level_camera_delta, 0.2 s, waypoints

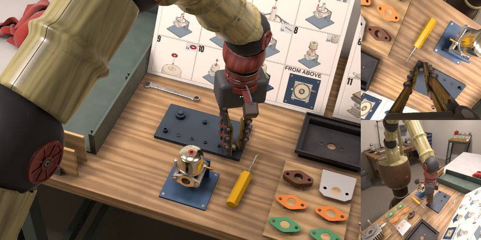R 127 908 832, 0 100 0, -98 0 -19, 18. Base. Camera 947, 1 71 70, 100 -2 0

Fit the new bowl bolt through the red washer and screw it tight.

R500502500500500500500 B500500500
